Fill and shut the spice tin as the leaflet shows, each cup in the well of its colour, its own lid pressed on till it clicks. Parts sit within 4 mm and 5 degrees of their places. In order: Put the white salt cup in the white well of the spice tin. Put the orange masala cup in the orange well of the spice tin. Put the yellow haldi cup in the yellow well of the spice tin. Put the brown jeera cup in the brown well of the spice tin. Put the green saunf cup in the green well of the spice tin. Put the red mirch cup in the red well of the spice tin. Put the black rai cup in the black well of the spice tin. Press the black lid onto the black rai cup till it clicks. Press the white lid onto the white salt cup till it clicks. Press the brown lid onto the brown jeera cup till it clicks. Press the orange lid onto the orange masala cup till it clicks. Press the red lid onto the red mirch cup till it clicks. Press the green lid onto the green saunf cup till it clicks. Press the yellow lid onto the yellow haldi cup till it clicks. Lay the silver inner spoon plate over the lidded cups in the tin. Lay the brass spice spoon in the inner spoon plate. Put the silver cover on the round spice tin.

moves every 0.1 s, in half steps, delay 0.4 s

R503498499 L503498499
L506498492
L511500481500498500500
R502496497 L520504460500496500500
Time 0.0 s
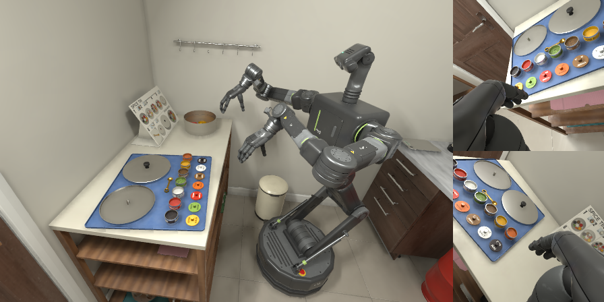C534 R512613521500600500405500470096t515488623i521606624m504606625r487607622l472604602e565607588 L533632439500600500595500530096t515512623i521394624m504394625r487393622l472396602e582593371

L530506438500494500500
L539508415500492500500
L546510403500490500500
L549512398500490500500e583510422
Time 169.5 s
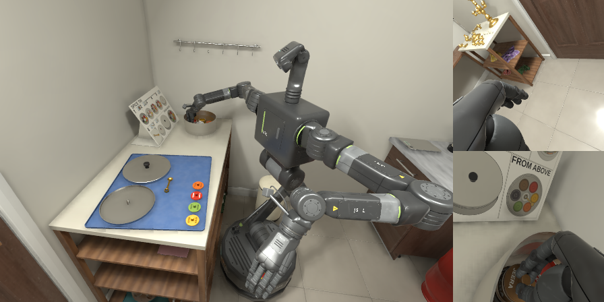C534 R441672598499600500439499580004t516532624i524550625m506551624r490543556l478542551e531607595 L531645323499600500572500570096t515512623i521394624m504394625r487393622l472396602e627596340

R500512500
R500504500
R500498500t501512497i498493498m500496498e507506500
R500496500t500504499i499498499m500499499e507506500
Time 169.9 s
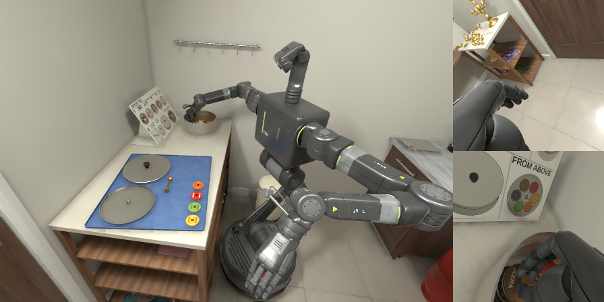C534 R441672598499600500439499579004t516532624i524551625m506551624r490543556l478542551e531607595 L531646323500600500572500570096t515512623i521394624m504394625r487393622l472396602e627596340

Rt500499500i500501500m500501500e503506499
Rt500498500i500502500m500501500
Rt500498500i500502500m500502500
Rt500498500i500502500m500502500
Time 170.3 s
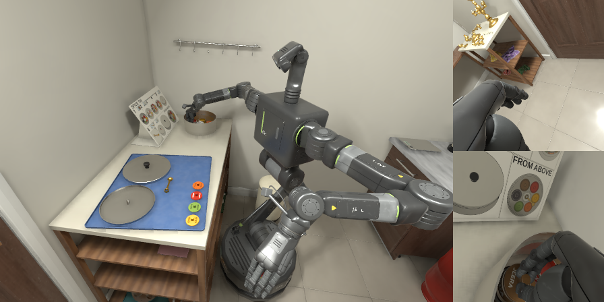C534 R440672598500600500439500579004t516532624i524551625m506552624r490543556l478542551e531607595 L530645323500600500572500570096t515512623i521394624m504394625r487393622l472396602e627596340

Rt500495500i500507500m500508500r500499501l500499501
Rt500494500i501514500m500514500r500499502
Rt500497500i499513499r500498506l500499504
Rt500501500i499507500m500506501r500499504
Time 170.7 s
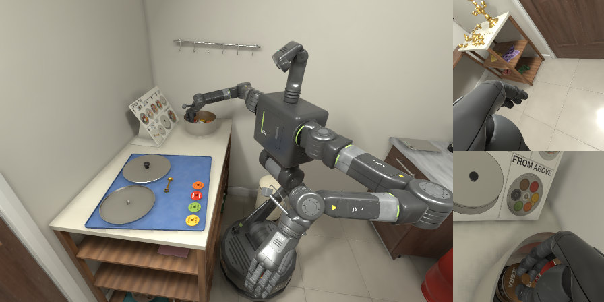C534 R441672598500600500439500579009t515530624i525554626m506554624r490543556l478542551e532608595 L530645323500600500572500570096t515512623i521394624m504394625r487393622l472396602e627596340

Ri499501500m500500501r500498504l501499506
R499500497r500498503
R501500496m500499500r500499503l501499504
R502500494r500500502
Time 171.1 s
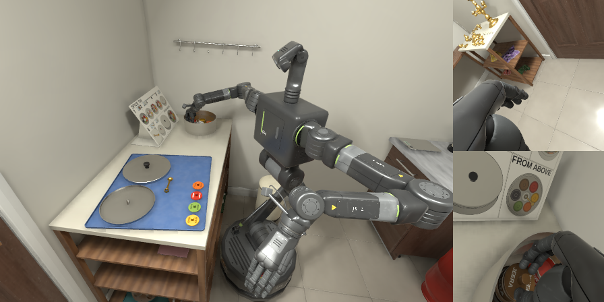C534 R441672598500600500439500579026t515525624i525565625m506566624r490541559l478540552e532608595 L530645323500600500572500570096t515512623i521394624m504394625r487393622l472396602e627596340

R502498494
Rr500501501
R501498496r500501501
Rr500501501
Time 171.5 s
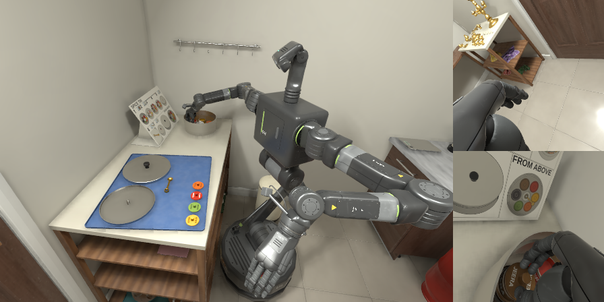C534 R441672598500600500439500579024t515527624i524567625m506566625r490539564l479539558e532608595 L530645323500600500572500570096t515512623i521394624m504394625r487393622l472396602e627596340

hold
hold
hold
hold
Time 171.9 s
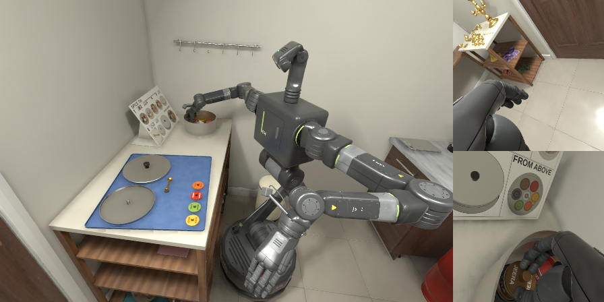C534 R441672597500600500439500579024t515527624i524567625m506566625r490540565l479539559e532608595 L530645323500600500572500570096t515512623i521394624m504394625r487393622l472396602e627596340

R498500496
hold
hold
R499498497
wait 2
R498486499m500501500
R498470499
R498442499
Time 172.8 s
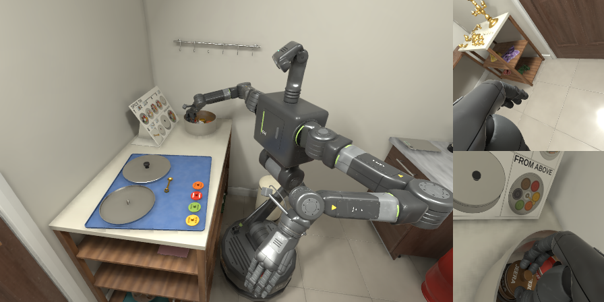C534 R441672597500600500439500579024t515527624i524567625m506566625r490540566l479539559e532608595 L530645323500600500572500570096t515512623i521394624m504394625r487393622l472396602e627596340

R499418494500498500500t500498500i500502500m500502500
R495406475500488500500
R491410450500478500500m500501500e500502500
R485438419500464500500e491502499
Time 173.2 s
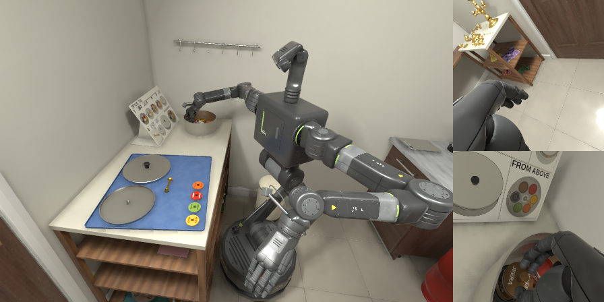C534 R441670597500600500439500579025t515527624i524567625m506567625r490540566l479539559e533608595 L530645323500600500572500570096t515512623i521394624m504394625r487393622l472396602e627596340

R480468396500452500500e482500497
R479492383501446498500e481496499
R478498380500444500500
R478498380500444500500
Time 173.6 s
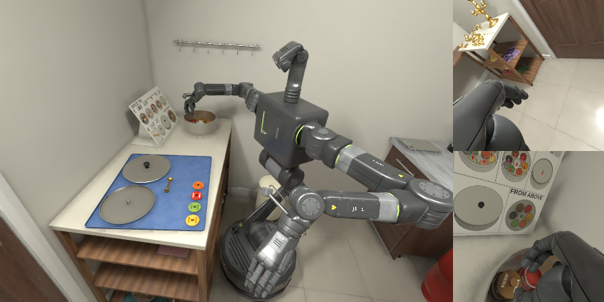C534 R441651591500600500432500573028t515525624i524568625m506569625r490540566l479539559e534607595 L530645323500600500572500570096t515512623i521394624m504394625r487393622l472396602e627596340

R480500381500444500500
R485500380498444499500
R490500381498444499500
R496498383499444502500
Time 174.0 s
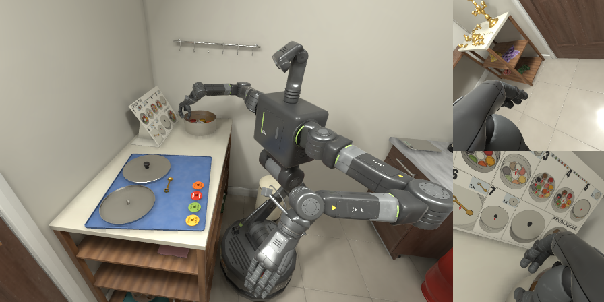C534 R437649568500600500410500544028t515525624i524568625m506569625r490540566l479539559e529607595 L530645323500600500572500570096t515512623i521394624m504394625r487393622l472396602e627596340

R503500380499442502500
R510500380498442499500
R514498381498442499500
R518498383500442500500
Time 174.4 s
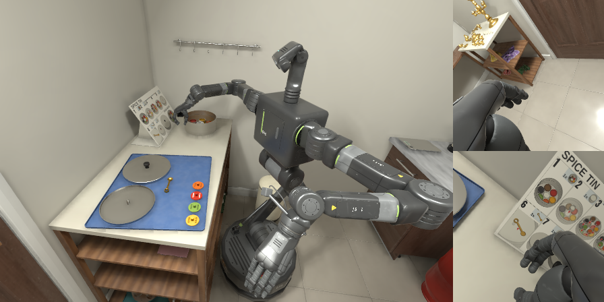C534 R434649545500600500400500507028t515525624i524568625m506569625r490540566l479539559e521603593 L530645323500600500572500570096t515512623i521394624m504394625r487393622l472396602e627596340

R520498383500442500500
R525500383498442499500
R528500386498442499500
R533500389497442501500e438476460 Le499500502
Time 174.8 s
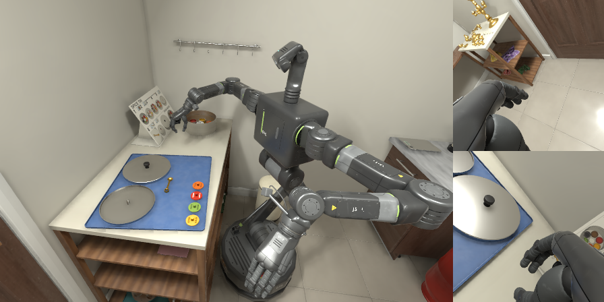C534 R436649524500600500404500472028t515525624i524568625m506569625r490540566l479539559e512600590 L530645323500600500572500570096t515512623i521394624m504394625r487393622l472396602e627596340

R537500390499442502500e437474454
R546498391499444502500e439472451
R554502394500444500500
R556500398498446499500
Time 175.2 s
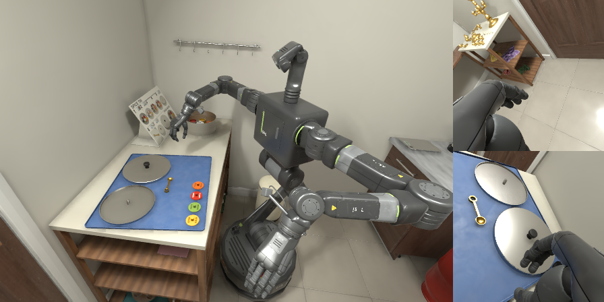C534 R442649499500600500426500433028t515525624i524568625m506569625r490540566l479539559e500597584 L530645323500600500572500570096t515512623i521394624m504394625r487393622l472396602e627596340

R558504399498446499500
R561514401498446499500
R560524403500446500500e439492416
R555540409500450500500e442500411
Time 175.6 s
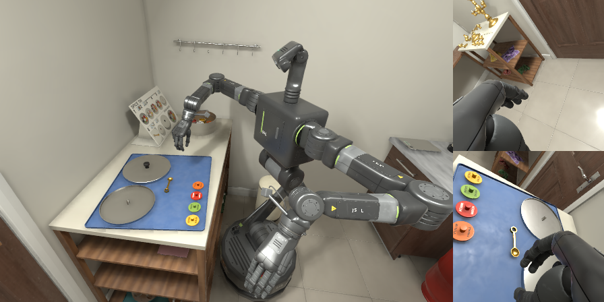C534 R452649477499600500457500410028t515525624i524568625m506569625r490540566l479539559e487592574 L530645323500600500572500570096t515512623i521394624m504394625r487393622l472396602e627597340

R550554418498456499500e449510411
R539570437498466499500e461530427 Le502496501
R527576458498478499500e473534445
R514564480498488499500e485532465
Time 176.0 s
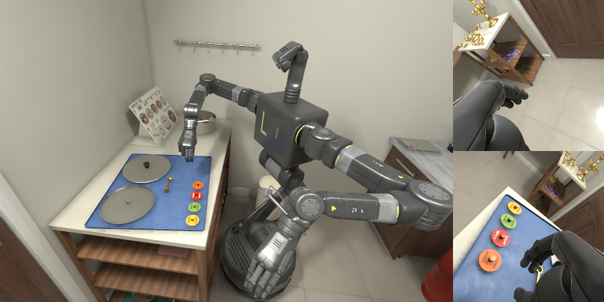C534 R462652460500600500489500401028t515525624i524568625m506569625r490540566l479539559e475590560 L530645323500600500572500570096t515512623i521394624m504394625r487393622l472396602e627597340

R506546495
R499518502
hold
R499500502
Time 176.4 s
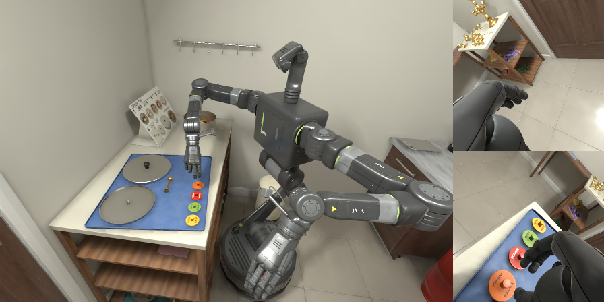C534 R470664446500600500513500401028t515525624i524569625m506569625r490540566l479539559e466594544 L530645322500600500572500570096t515512623i521394624m504394625r487393622l472396602e627596340

hold
hold
R499506504
R500518507
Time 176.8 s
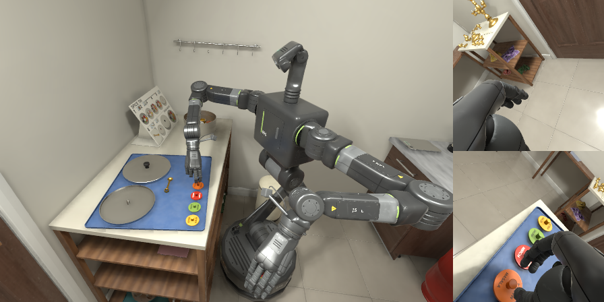C534 R471671445501600500516500401028t515525624i524568625m506569625r490540566l479539559e465597542 L530645323500600500572500570096t515512623i521394624m504394625r487393622l472396602e627596340

R499534509
R498544506
R499542504
R501530503
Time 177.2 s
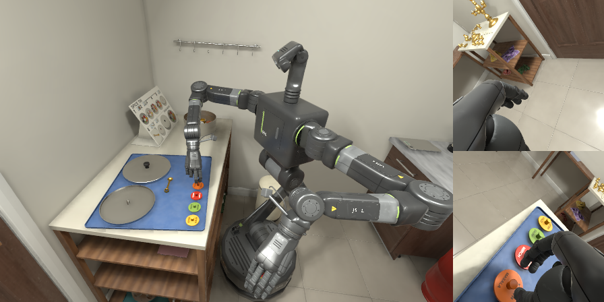C534 R471672445501600500516500401028t515525624i524568625m506569625r490540566l479539559e465597542 L530645323500600500572500570096t515512623i521394624m504394625r487393622l472396602e627596340

R499514502
hold
hold
Ri500497500m500497500
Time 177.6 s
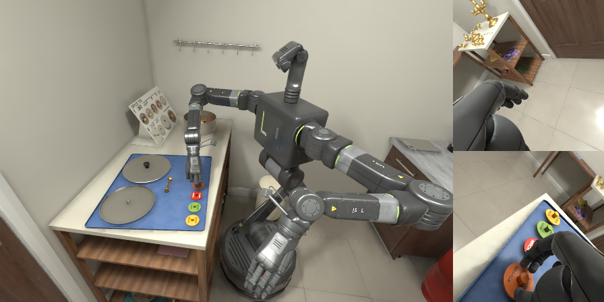C534 R471680446501600500515500401028t515525624i524568625m506569625r490540566l479539559e465601541 L530645323500600500572500570096t515512623i521394624m504394625r487393622l472396602e627596340

Ri500495500m500495500
Rm500495500
Ri500495500m500495500
Ri500494500m500495500
Rm500495500
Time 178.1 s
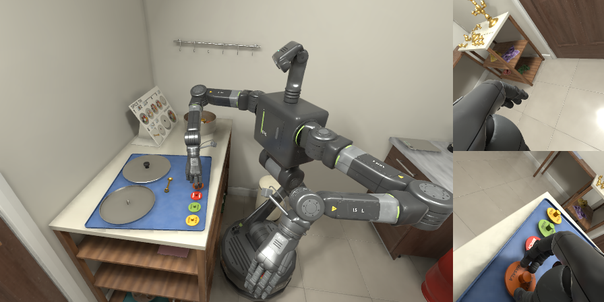C534 R471681446500600500515500401028t515525624i524568625m506568625r490540566l479539559e465602541 L530645323500600500572500570096t515512623i521394624m504394625r487393622l472396602e627596340

Ri499494500m500495500
Ri499493500m500495500
Ri500493499m500495500
Ri500493499m500495500
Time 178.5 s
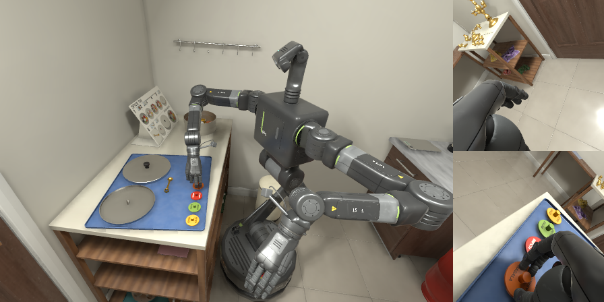C534 R471680446500600500515500401023t515524624i524564626m506562625r490540566l479539559e465602541 L530645323500600500572500570096t515512623i521394624m504394625r487393622l472396602e627596340

Rt500504500i500497499m500499499
Rt500511498i499496498m500497498r500500498l500500498
Rt501517496i498494497m499495496r500500497
Rt501516495i498493497m499494496l501500497
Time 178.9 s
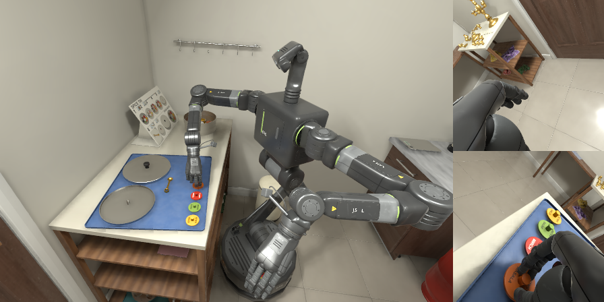C534 R471680446501600499515499401015t515525624i524555626m506555626r490540566l479539559e465602541 L530645323500600500572500570096t515512623i521394624m504394625r487393622l472396602e627596340

Rt501514496i498492497m499493497r500500497
Rr500500497l501501497
hold
Ri498492497r500500497l500500498
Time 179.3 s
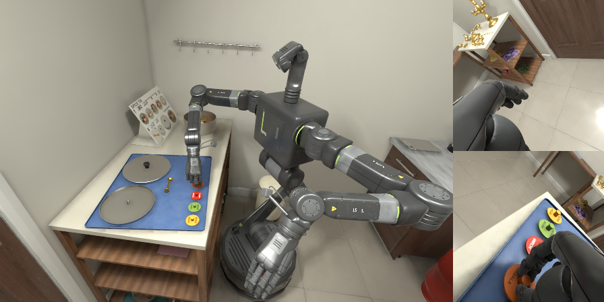C534 R471681446501600500515500401007t515530624i524552625m506552624r490540565l479539558e465602541 L530645323500600500572500570096t515512623i521394624m504394625r487393622l472396602e627596340

Rl500500498
Rt501514496r500501497l500500498
hold
hold
